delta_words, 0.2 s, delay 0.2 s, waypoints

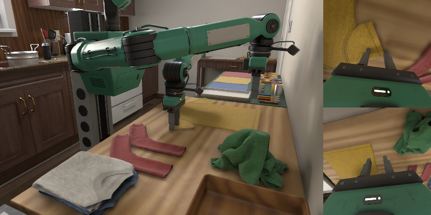R 306 190 715, 0 100 1, -44 0 -90, 36. L 47 338 800, 0 100 0, -43 0 -90, 42. Base. Camera 352, 0 32 95, 100 1 0

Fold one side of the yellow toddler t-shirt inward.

R near 1 tipaway 0 L down 6 away 3 tipaway 0 close 10 B500501500
